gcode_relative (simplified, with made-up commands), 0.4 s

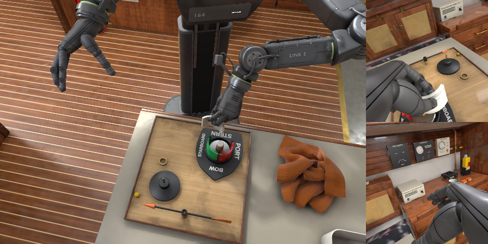R 483 -347 412, 74 22 -63, 35 -93 10, 81, tips 13 -10 103, 18 89 104, 3 90 105, -11 90 102, -24 88 86. L 438 -66 146, -8 -41 -91, -97 26 -4, 0, tips 13 -31 104, 19 -44 105, 6 -45 105, -9 -35 47, -18 -35 42. Base. Camera 878 -192 842, -53 5 -85, 11 99 -1

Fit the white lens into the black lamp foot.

T2 G91 G1 X4.6 Y20.3 Z-33.4 A-0.1 B0.0 C11.1 S0.0
